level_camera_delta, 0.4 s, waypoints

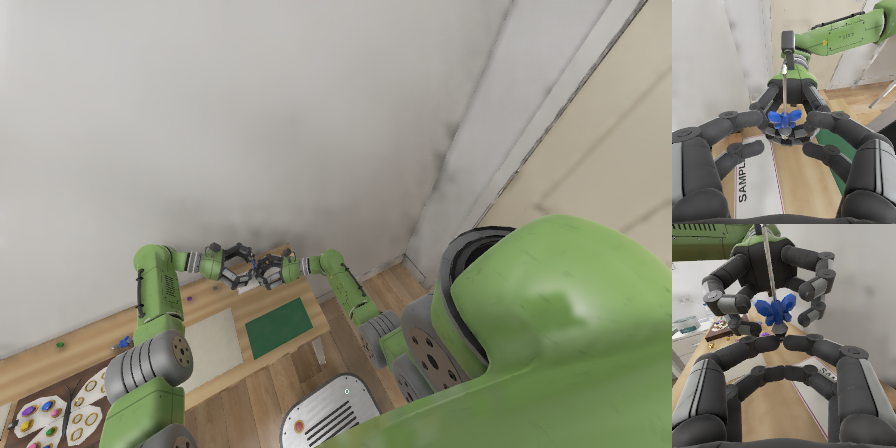R -268 686 362, -99 8 -11, -10 16 98, 3, tips 18 -11 131, 18 7 131, -18 6 130, -18 -6 130. L -268 646 365, 85 49 20, 23 -2 -97, 43, tips 19 29 131, 18 -29 131, -18 -29 131, -18 29 130. Base. Camera 798, 0 76 65, 100 0 0

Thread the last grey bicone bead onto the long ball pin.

R501500500500500502497t500509494i500487492m500489494r500512493 L498499499500500499493t500495500i500505500m500505500r500495501 B500500500
